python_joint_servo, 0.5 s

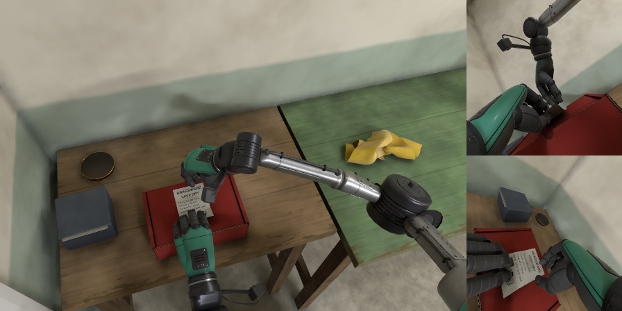R joints 77 30 -55 84 50 -75 26, 654 -106 116, 0 0 -100, 96 29 0, 22, tips 15 28 125, 21 65 126, 4 65 125, -13 66 122, -28 68 109. L joints 20 5 -30 104 -9 -13 17, 597 -52 103, 77 -41 -49, -43 24 -87, 0, tips 16 -41 123, 22 -52 125, 4 -51 125, -12 -47 120, -27 -49 109. Torso joints 196. Base. Camera 307 136 851, 40 -40 -82, -67 -74 4
right.servo_j([1.344, 0.532, -0.968, 1.467, 0.880, -1.309, 0.453])
right.gripper.move(0.022)
right.move_thumb(0.015, 0.028, 0.125)
right.move_index(0.021, 0.065, 0.126)
right.move_middle(0.004, 0.065, 0.125)
right.move_ring(-0.013, 0.066, 0.122)
right.move_little(-0.028, 0.068, 0.109)
left.servo_j([0.354, 0.085, -0.523, 1.814, -0.153, -0.226, 0.301])
left.gripper.move(0.000)
left.move_thumb(0.016, -0.041, 0.123)
left.move_index(0.022, -0.052, 0.125)
left.move_middle(0.004, -0.051, 0.125)
left.move_ring(-0.012, -0.047, 0.120)
left.move_little(-0.027, -0.049, 0.109)
torso.move(0.196)
base.move(0.000, 0.000, 0.000)

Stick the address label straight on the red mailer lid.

right.servo_j([1.338, 0.471, -1.028, 1.392, 0.837, -1.238, 0.477])
right.move_index(0.021, 0.066, 0.126)
right.move_middle(0.004, 0.065, 0.126)
right.move_ring(-0.013, 0.067, 0.122)
right.move_little(-0.028, 0.067, 0.109)
left.servo_j([0.359, 0.088, -0.523, 1.809, -0.148, -0.226, 0.304])
left.move_thumb(0.016, -0.043, 0.123)
left.move_index(0.021, -0.052, 0.125)
left.move_middle(0.004, -0.051, 0.124)
